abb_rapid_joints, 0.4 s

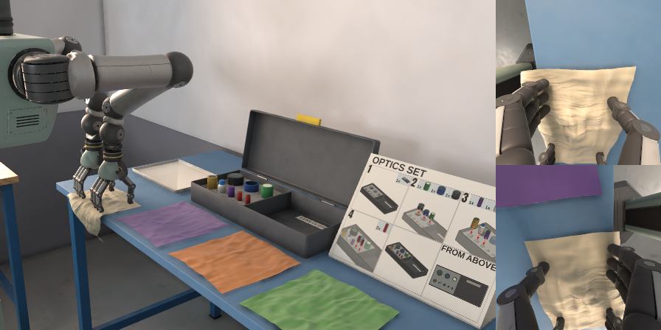R joints 93 8 -121 118 -60 -10 22, 338 -20 18, -3 1 -100, -99 11 3, 90, tips 0 -56 145, 23 52 147, 0 52 147, -23 52 147. L joints 95 26 -125 125 -60 -13 -3, 350 126 18, -3 0 -100, 99 -11 -3, 91, tips 0 55 145, 23 -53 147, 0 -54 147, -23 -53 146. Torso joints 800. Base. Camera -426 -1441 647, 66 69 -30, 73 -69 2
T_ROB_R: MoveAbsJ [92.9,8.0,-120.8,117.6,-60.5,-9.7,22.4], vmax, fine, tool0;
T_ROB_R: g_MoveTo 90.2;
T_ROB_R: Set_thumb [0.0,-55.5,144.8];
T_ROB_R: Set_index [23.0,52.4,146.6];
T_ROB_R: Set_middle [0.0,52.4,146.7];
T_ROB_R: Set_ring [-23.0,52.3,146.8];
T_ROB_L: MoveAbsJ [94.6,26.0,-125.2,124.9,-59.6,-13.4,-3.0], vmax, fine, tool0;
T_ROB_L: g_MoveTo 91.5;
T_ROB_L: Set_thumb [0.0,55.3,144.8];
T_ROB_L: Set_index [23.0,-52.7,146.6];
T_ROB_L: Set_middle [0.0,-53.9,147.1];
T_ROB_L: Set_ring [-23.0,-53.0,146.1];
Set_torso [800.3];
Set_base [0.0,0.0,0.0];

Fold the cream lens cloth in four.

T_ROB_R: MoveAbsJ [92.6,6.8,-121.0,121.3,-60.2,-10.4,26.6], vmax, fine, tool0;
T_ROB_R: g_MoveTo 87.7;
T_ROB_R: Set_thumb [0.0,-52.5,144.8];
T_ROB_R: Set_index [23.0,52.7,146.6];
T_ROB_R: Set_middle [0.0,52.8,146.7];
T_ROB_R: Set_ring [-23.0,52.7,146.8];
T_ROB_L: MoveAbsJ [93.7,25.9,-125.3,129.3,-60.6,-14.9,1.1], vmax, fine, tool0;
T_ROB_L: g_MoveTo 87.3;
T_ROB_L: Set_thumb [0.0,53.0,144.9];
T_ROB_L: Set_index [23.0,-52.6,146.8];
T_ROB_L: Set_middle [0.0,-52.6,146.6];
T_ROB_L: Set_ring [-23.0,-52.5,147.1];
Set_torso [798.9];
Set_base [-0.1,0.1,0.0];
